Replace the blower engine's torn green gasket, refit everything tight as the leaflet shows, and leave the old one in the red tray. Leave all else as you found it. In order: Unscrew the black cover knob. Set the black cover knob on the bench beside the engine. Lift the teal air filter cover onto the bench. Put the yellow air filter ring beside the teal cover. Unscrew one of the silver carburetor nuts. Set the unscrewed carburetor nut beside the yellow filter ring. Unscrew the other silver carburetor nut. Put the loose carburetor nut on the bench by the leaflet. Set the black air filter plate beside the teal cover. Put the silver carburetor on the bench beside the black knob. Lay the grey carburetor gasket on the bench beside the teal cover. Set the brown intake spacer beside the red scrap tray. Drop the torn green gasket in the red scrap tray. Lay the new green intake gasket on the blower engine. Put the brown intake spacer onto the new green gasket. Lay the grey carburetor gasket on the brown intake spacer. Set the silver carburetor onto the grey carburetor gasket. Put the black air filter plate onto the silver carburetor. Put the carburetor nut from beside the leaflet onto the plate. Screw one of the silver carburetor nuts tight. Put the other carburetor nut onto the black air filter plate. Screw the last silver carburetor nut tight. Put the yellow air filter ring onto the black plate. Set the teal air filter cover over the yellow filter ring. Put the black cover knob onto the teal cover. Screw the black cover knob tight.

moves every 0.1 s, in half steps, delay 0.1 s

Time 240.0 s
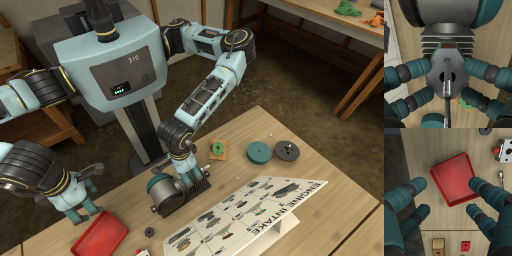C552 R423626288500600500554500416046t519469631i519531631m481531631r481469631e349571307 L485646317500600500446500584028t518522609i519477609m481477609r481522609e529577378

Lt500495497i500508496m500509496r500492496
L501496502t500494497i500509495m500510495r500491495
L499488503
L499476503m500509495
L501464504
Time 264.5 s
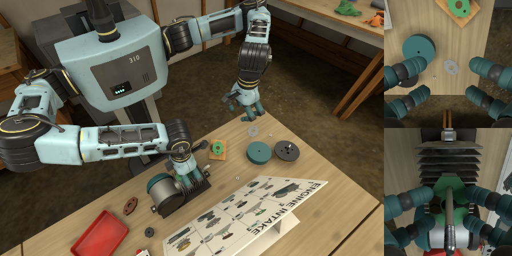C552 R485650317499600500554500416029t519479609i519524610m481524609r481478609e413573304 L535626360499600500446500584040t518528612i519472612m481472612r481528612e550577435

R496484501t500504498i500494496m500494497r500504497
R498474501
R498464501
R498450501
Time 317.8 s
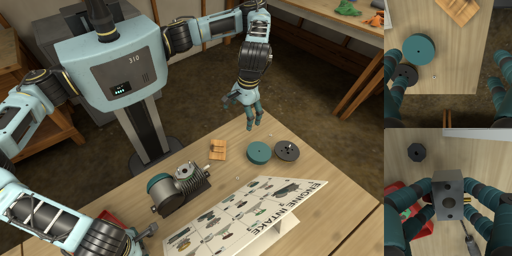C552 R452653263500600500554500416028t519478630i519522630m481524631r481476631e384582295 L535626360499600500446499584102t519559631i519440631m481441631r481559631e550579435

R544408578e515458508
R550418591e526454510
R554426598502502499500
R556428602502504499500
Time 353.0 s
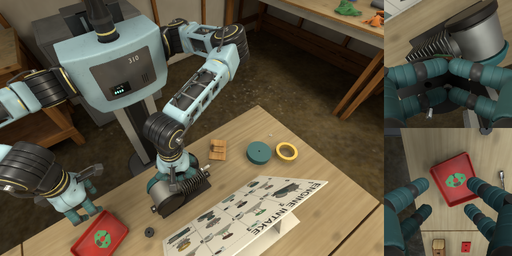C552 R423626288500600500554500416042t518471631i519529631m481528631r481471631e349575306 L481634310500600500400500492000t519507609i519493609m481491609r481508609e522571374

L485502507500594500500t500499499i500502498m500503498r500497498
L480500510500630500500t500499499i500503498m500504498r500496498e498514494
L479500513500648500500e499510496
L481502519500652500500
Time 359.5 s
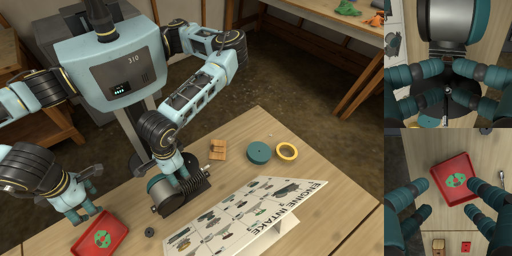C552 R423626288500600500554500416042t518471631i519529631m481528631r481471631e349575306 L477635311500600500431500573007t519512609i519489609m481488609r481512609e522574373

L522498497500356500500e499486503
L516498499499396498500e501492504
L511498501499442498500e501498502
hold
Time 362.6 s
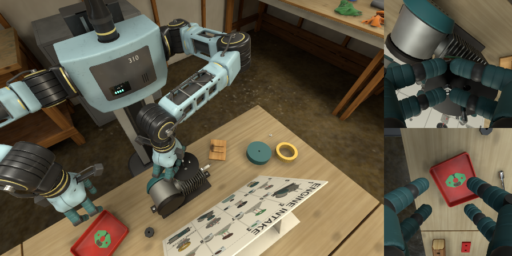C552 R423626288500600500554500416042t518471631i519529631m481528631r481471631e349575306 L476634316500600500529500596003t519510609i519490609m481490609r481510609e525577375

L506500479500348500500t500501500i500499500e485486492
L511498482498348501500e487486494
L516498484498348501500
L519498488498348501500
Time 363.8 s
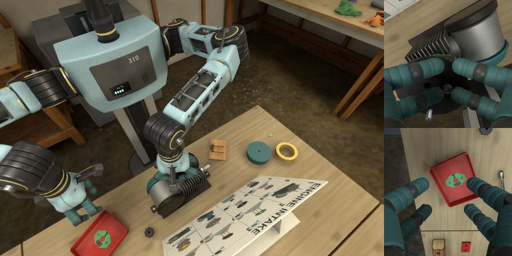C552 R423626288500600500554500416042t518471631i519529631m481528631r481471631e349575306 L481634310499600500400499492007t519512609i519489609m481488609r481511609e522572374

L501500502497500499500t500495500i500505500m500505500r500495500
hold
L501500502499502498500t500495500i500505500m500505500r500495500
L499500503500510500500t500500499i500500499m500501499r500499499
L493502504500550500500t500497498i500504497m500505497r500495497
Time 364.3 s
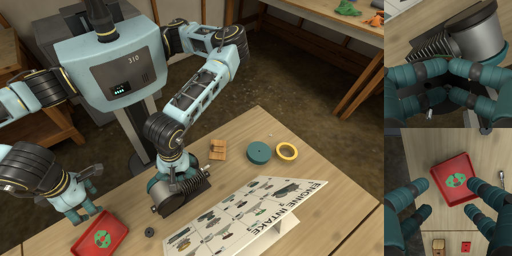C552 R423626288500600500554500416042t518471631i519529631m481528631r481471631e349575306 L481634309500600499400500492000t519507609i519493609m481491610r481508610e522572374

L485502507500594500500i500505497m500506496r500494496
L480502510500630500500t500496498i500505497m500507496r500494496e498514494
L479502513500646500500t500499499i500501499m500503498r500497498e499512496
L481502519500652500500e504512501
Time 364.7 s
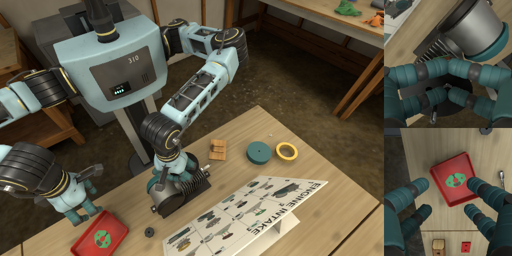C552 R423626288500600500554500416042t518471631i519529631m481528631r481471631e349575306 L479634310500600500405500532000t519506608i519494608m481491609r481508609e522573374

L484502522500654500500t500500499e507514502
L489502525500654500500i500501499e513514506
L493502525500654500500e513512506
L500502527500654500500
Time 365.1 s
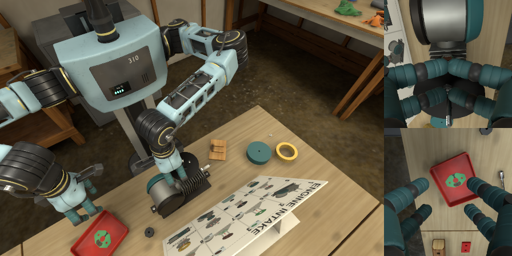C552 R423626288500600500554500416042t518471631i519529631m481528631r481471631e349576306 L476634312501600499462501592000t519507608i519493608m481491609r481508609e523575374

L504502526502646499500t500499500
L504502520502606499500i500502499
hold
hold
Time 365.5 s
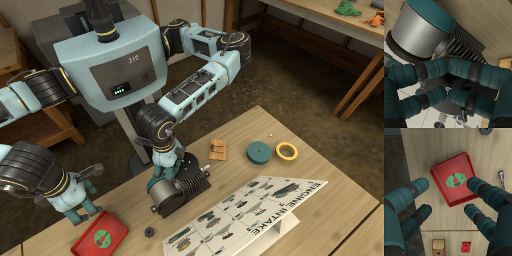C552 R423626288500600500554500416042t518471631i519529631m481528631r481471631e349575306 L476634316501600499540501592000t519507608i519493608m481491609r481508609e525577375

hold
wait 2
Li500501500
L499500503501492502500t500502500i500499500m500501499r500500499
L496500495501452502500t500504501i500496501m500498500r500503500
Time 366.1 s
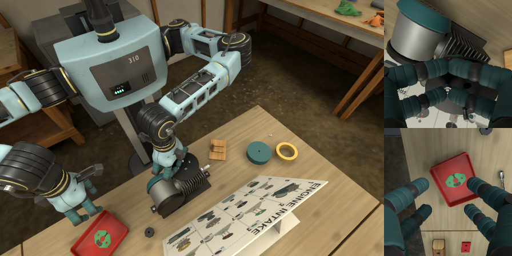C552 R423626288500600500554500416042t518471631i519529631m481528631r481471631e349575306 L477634316501600499548500588000t519507608i519493608m481491609r481508609e526577375

L496500489501406502500t500504500i500495500m500497500e487490492
L498500482500370500500t500503500r500504500e482486489
L502500480500354500500i500498500e482486489
L506500479498350501500r500501500e487492492
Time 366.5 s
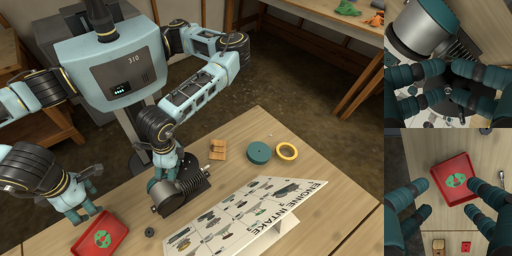C552 R423626288500600500554500416042t518471631i519529631m481528631r481471631e349575306 L476635315500600500510500600005t519511609i519489609m481489609r481511609e524576374

L511498482498348501500e490490495
L516498484498348501500e493488498
L519498488500346500500e493488498
L520498491500348500500e496488501
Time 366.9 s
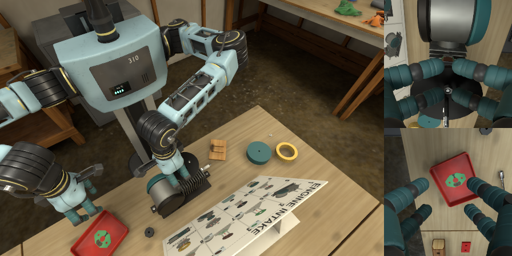C552 R423626288500600500554500416042t518471631i519529631m481528631r481471631e349575306 L477635311500600500431500573007t519511609i519489609m481488609r481512609e522574373

L522498497500354500500e499486503
L517500501497396499500e501490504
L509500503497442499500
hold
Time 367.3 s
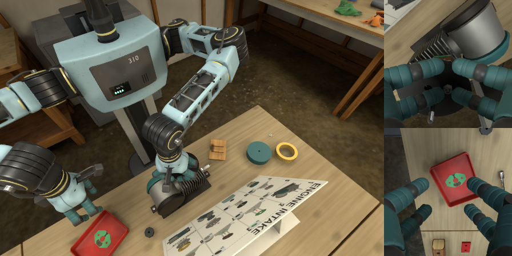C552 R423626288500600500554500416042t518471631i519529631m481528631r481471631e349575306 L481635310500600500400500501007t519511609i519489609m481488609r481512609e522572374

L501498502500494500500
hold
hold
hold
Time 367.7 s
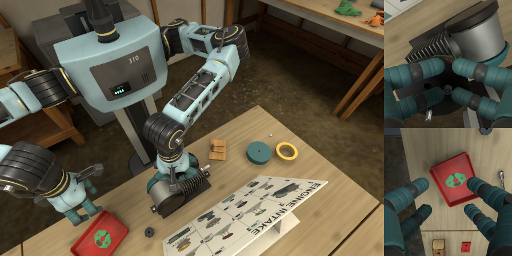C552 R423626288500600500554500416042t518471631i519529631m481528631r481471631e349576306 L481635309500600499400500491007t519511609i519489609m481488609r481512609e522572374

Lt500495500i500505500m500505500r500495500
L499500504500508500500
L495500504500542500500t500495500m500505500
L487500506500580500500t500499500i500501500m500501500r500499500
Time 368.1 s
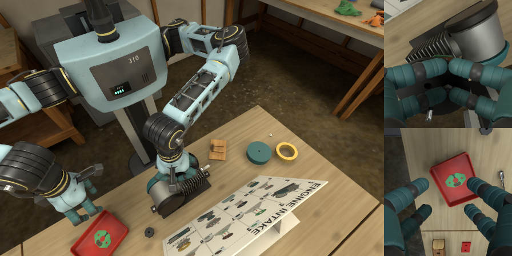C552 R423626288500600500554500416042t518471631i519529631m481528631r481471631e349576306 L481634310500600500400500494000t519507609i519492609m481491609r481508609e522572374

L483500507500610500500t500499498i500503497m500504497r500496497
L482502510500622500500t500498497i500504496m500504496e498512494
L483502514500628500500t500496498i500506496m500507496r500494496e498510494
L484500516500628500500t500499501i500502500m500503499r500497499e502508499
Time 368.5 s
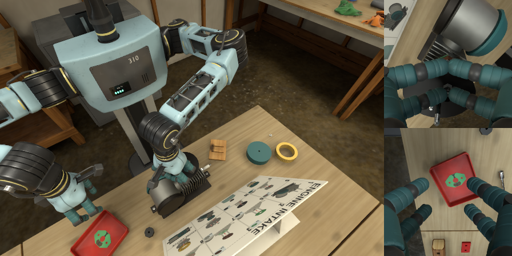C552 R423626288500600500554500416042t518471631i519529631m481528631r481471631e349576306 L478634310500600500413501550000t519506607i519494607m481492609r481508609e522574373

L487500519501628502500t500499501e504512499
L490500520501628502500e510512505
L493500523501628502500t500499499m500503498e509512503
L497502524500626500500r500497498e513512506
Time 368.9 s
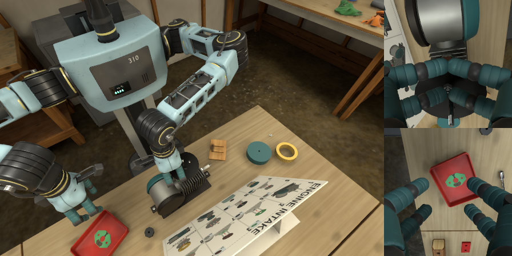C552 R423626288500600500554500416042t518471631i519529631m481528631r481471631e349575306 L476634313500600500468500595000t519506609i519493609m481492609r481508609e523575374

L499502523500626500500e513512506
L503500522500620500500e513510508
L504500518500588500500
hold
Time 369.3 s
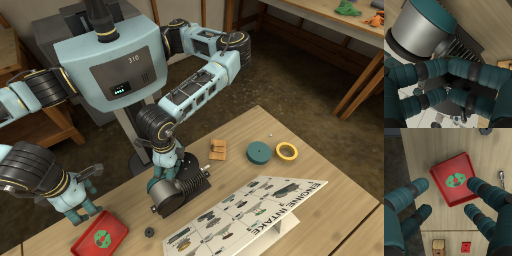C552 R423626288500600500554500416042t518471631i519529631m481528631r481471631e349575306 L476634316500600499537501593000t519506609i519493609m481491609r481508609e525576375

hold
L499500504
hold
Li500501498
Lt500500499i500500499r500498499
Lt500502499i500498499m500501499r500500499
L497500499500474500500t500505500i500496500m500498500r500503500
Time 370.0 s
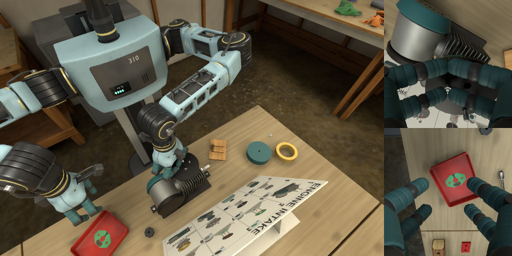C552 R423626288500600500554500416042t518471631i519529631m481528631r481471631e349576306 L477634317500600499549500587000t519506609i519493608m481491609r481508609e526577376

L496500493500428500500i500496501m500497500
L497500484500384500500t500503501
L500500481500358500500r500502500e484490490
L504500480500350500500e485486492
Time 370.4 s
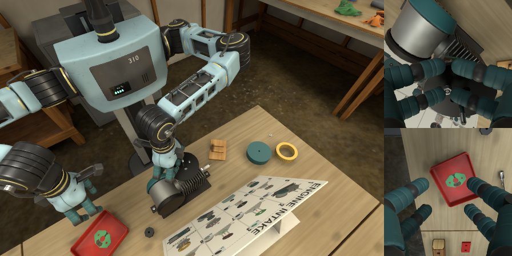C552 R423626288500600500554500416042t518471631i519529631m481528631r481471631e349576306 L476635315500600500520500598005t519511609i519489609m481489609r481511609e524577375

L508498481498348501500e487486494
L513498481498348501500e491488497
L517498486498348501500e492490496
L522498489500348500500e496488501
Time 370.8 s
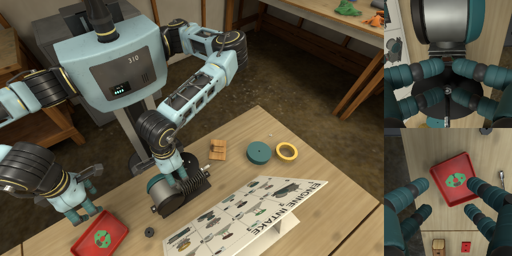C552 R423626288500600500554500416042t518471631i519529631m481528631r481471631e349576306 L477635311500600500431500573006t519511609i519489609m481489609r481512609e522574373

L523498495499348498500e499486504
L520498498499374498500
L513498502499418498500
hold
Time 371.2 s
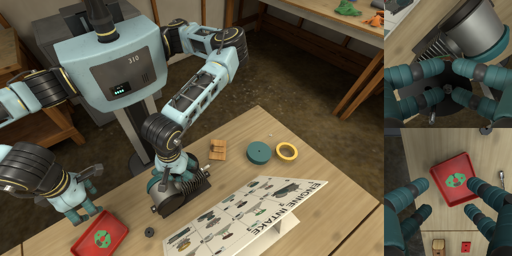C552 R423626288500600500554500416042t518471631i519529631m481528631r481471631e349576306 L480635310500600500400500509006t519511609i519489609m481488609r481512609e522573374

hold
hold
hold
L501500502498502501500t500495500i500505500m500505500r500495500
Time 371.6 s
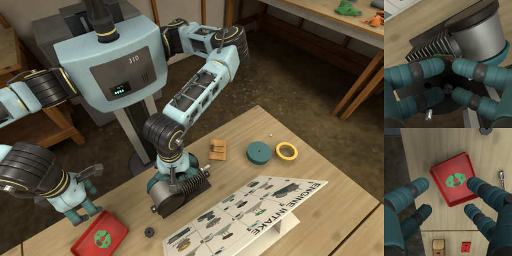C552 R423626288500600500554500416042t518471631i519529631m481528631r481471631e349576306 L481635310500600500400500491006t519511609i519489609m481488609r481512609e522572374

L499500503498508501500
L492500502498542501500t500495500i500505500m500505500r500495500
L487500504500580500500t500500499i500501500m500501500r500499500
L483502507500610500500t500497498i500504497m500505497r500495497e495512491
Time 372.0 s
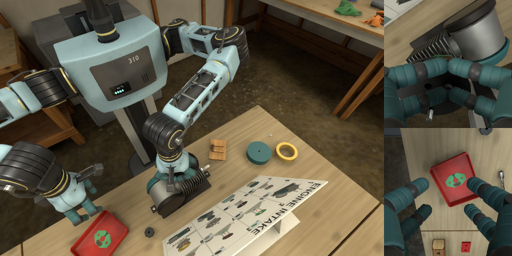C552 R423626288500600500554500416042t518471631i519529631m481528631r481471631e349576306 L480634310500600499400500503000t519507609i519493610m481492609r481508609e522572374

L482502510500622500500t500499499i500502498m500503498r500498498e499510496
L483502514500626500500t500497498i500505496m500506496r500494496e501510497
L484502516501628502500t500499499i500501498m500503498r500498498e504512501
L487502519501628502500i500501499e507514502
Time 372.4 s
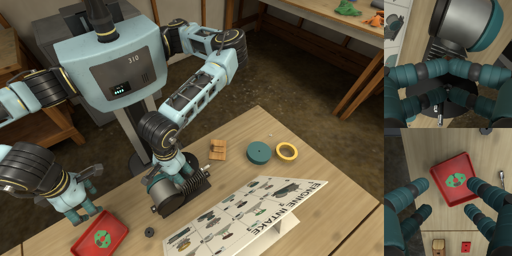C552 R423626288500600500554500416042t518471631i519529631m481528631r481471631e349575306 L478634311500600500423501564000t519506608i519494608m481492609r481508609e522574373

L490502520500630500500e510514505
L493500523500630500500e510512505
L495500525500628500500e513512506
L499500523500628500500e513512506
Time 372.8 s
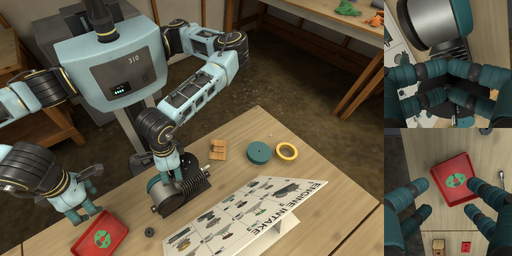C552 R423626288500600500554500416042t518471631i519529631m481528631r481471631e349576306 L476635313500600499486501599000t519506608i519493609m481492609r481508609e523576374

L503500522500620500500e513512506
L504500518500588500500e511508507
hold
hold
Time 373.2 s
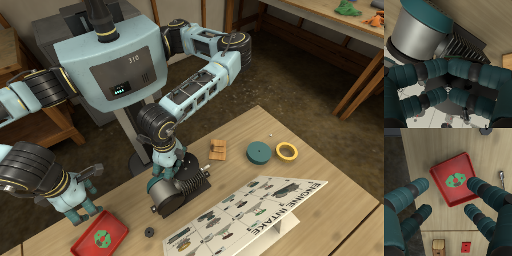C552 R423626288500600500554500416042t518471631i519529631m481528631r481471631e349575306 L476635316500600499546501589000t519506608i519493609m481492609r481509609e525577375

hold
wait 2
Lt500501500m500502499r500498499
L499500503500492500500t500502501i500499500m500500499r500500499
L497500497500452500500t500504501i500496500m500497500r500502500
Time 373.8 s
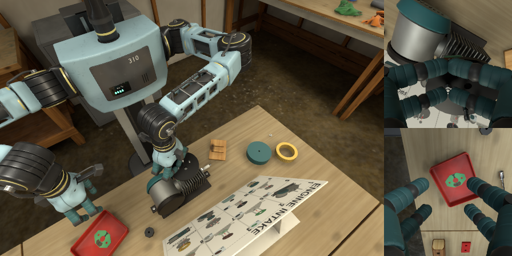C552 R423626288500600500554500416042t518471631i519529631m481528631r481471631e349575306 L476635316500600499549500587000t519507608i519493608m481492609r481509609e526577376

L496500489500404500500t500504500i500495500r500503500
L498500482500368500500t500503500m500497500e484494488
L502500479500352500500m500498500e482488489
L506500479500350500500e485486492
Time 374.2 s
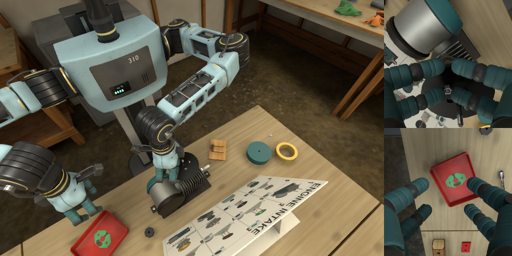C552 R423626288500600500554500416042t518471631i519529631m481528631r481471631e349575306 L476635314500600500500500600006t519511609i519489609m481489609r481511609e524577374

L511498482498348501500e490490495
L516498484498348501500e493488498
L519498488498348501500e496488501
L520498491500348500500e496486501
